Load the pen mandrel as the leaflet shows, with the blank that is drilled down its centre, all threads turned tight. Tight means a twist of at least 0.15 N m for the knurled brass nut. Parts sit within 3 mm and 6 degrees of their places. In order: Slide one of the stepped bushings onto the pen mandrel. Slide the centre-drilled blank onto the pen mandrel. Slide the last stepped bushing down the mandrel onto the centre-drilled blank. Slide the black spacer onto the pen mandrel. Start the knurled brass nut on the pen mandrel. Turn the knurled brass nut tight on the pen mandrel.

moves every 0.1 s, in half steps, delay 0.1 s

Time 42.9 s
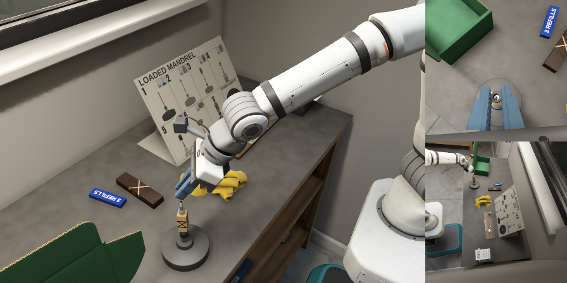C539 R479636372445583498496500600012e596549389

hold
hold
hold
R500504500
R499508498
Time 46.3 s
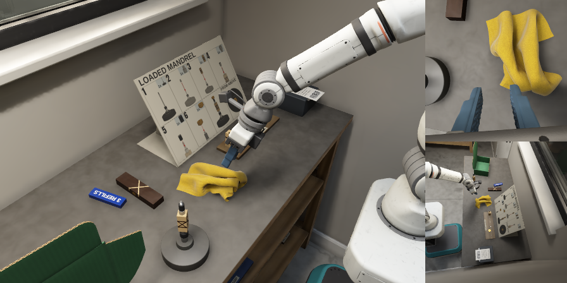C539 R509652417465594502548517586033e606546400

R538518598494526487500
R538518598494526487500
R540520600495526488500
R537520600497524487500
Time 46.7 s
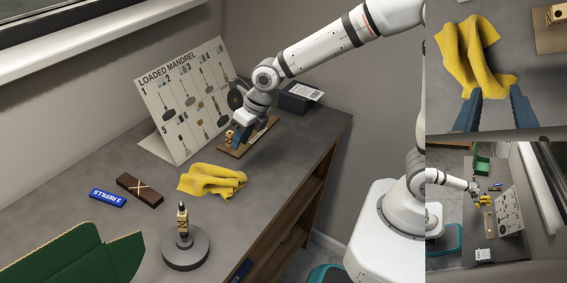C539 R517656439474597502566516573033e603548406

R538520598497522487500
R537520600497520487500
R538518598497518487500
R538518598498518488500
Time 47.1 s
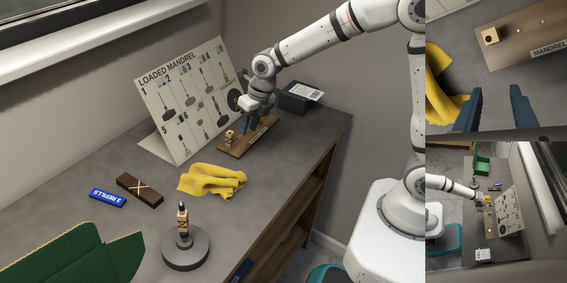C539 R525660461484599502579512560033e599551416

R538518598498516488500
R538518598498514488500
R537520597498514488500
R536518593499514490500
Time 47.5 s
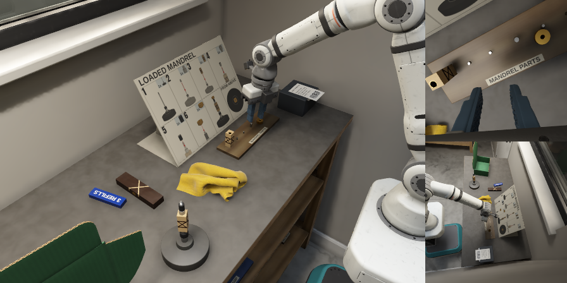C539 R534664482493600501587506550033e595556428

R533514579498510491500
R525510560499506493500
R514508535502504496500
R506502513502502499500
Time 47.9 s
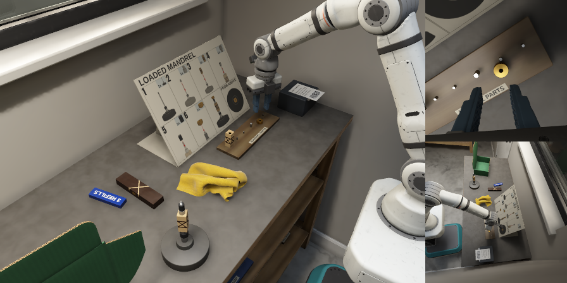C539 R541668500499600500590501543033e593561439

hold
hold
hold
R497522500
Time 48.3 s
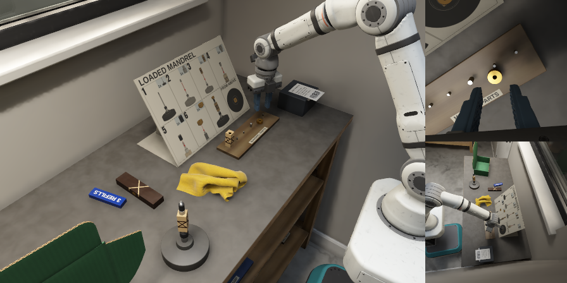C539 R542668501500600500591500542033e593562440

R496544501
R496556501
R497554500
R499544498
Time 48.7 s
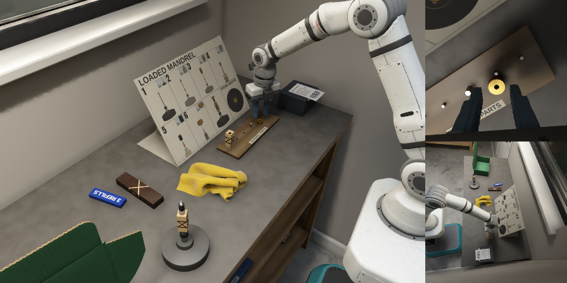C539 R541678502500600500591500542033e590565442

R502532499
R500516500
hold
R500500500
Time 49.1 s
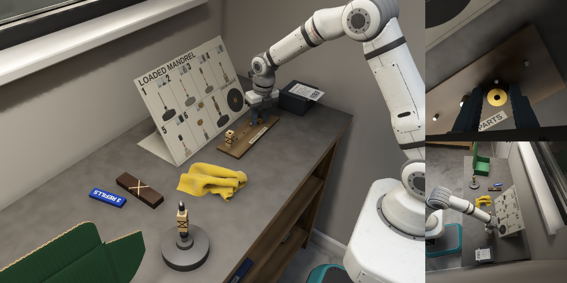C539 R541683502500600500591500542033e588568445

hold
R500498500500500500467
hold
R500500500
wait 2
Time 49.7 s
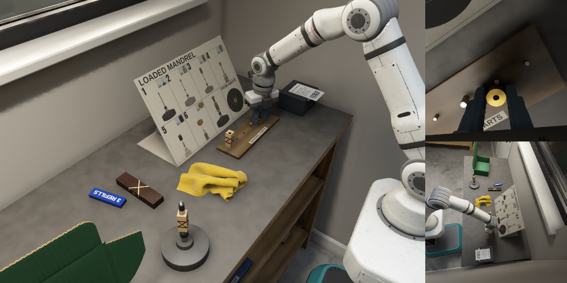C539 R541683502500600500591500542023e588568445

hold
R502496499
R500478497
R496458493500496500500
R486446470500488500500
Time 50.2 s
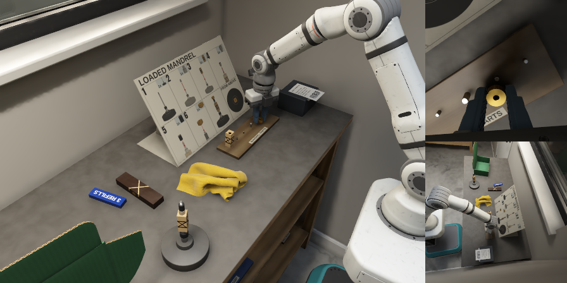C539 R541680501500600500591500542023e588567444

R474442444500480500500
R466450422500478500500
R462460412499478498500
R459466411497478500500
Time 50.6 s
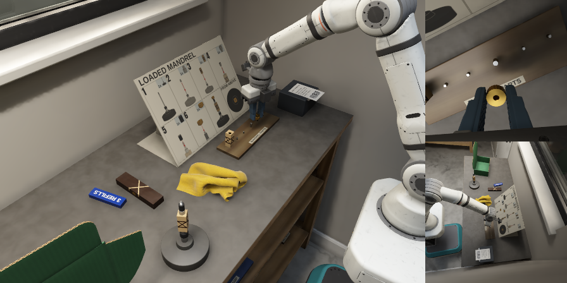C539 R535669488500600501584500554023e590560435

R458468410498478501500
R460468408500480500500
R460468408500480500500
R458468410498478501500
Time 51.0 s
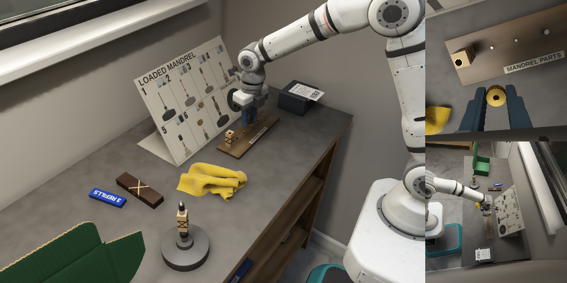C539 R526662468500600501574499567023e591556423

R458468410498478501500
R458468410500480500500
R458470410500480500500
R458470410497480500500
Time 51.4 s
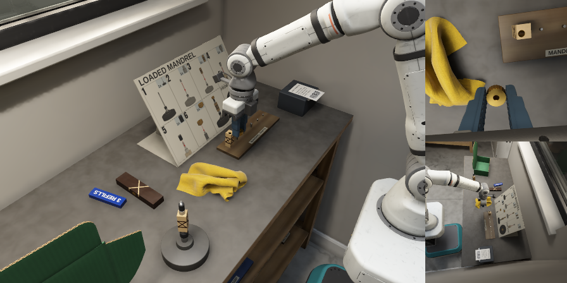C539 R516655448500600501562499578023e591553414

R458468410497478500500
R460468408500478500500
R460468408500480500500
R458470410498480501500
